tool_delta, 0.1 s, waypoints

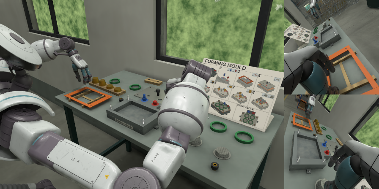R 127 476 866, -3 98 17, -23 -18 96, 41, tips 21 27 153, 34 89 154, 9 89 154. L -405 537 1335, 2 100 0, -82 2 57, 42, tips 21 -27 153, 33 -89 154, 9 -89 154. Base. Camera 1511, -1 44 90, 100 3 0

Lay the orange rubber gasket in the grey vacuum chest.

R500500500500500500501t500500500i500500500m500500500 L507554516499502508499t500500500i500500500m500500500 B500500500
